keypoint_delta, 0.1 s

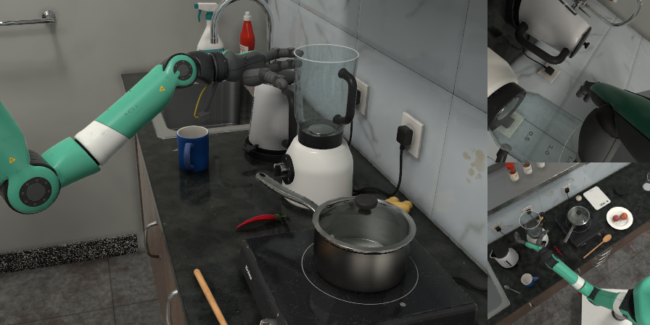R 121 394 1220, 97 -2 -24, 24 3 97, 119, tips 21 -45 130, 30 159 131, 6 160 131. Camera 1544, 0 45 89, 100 0 0

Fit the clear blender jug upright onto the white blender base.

R462500510500500499501500499t500500500i500500500m500500500
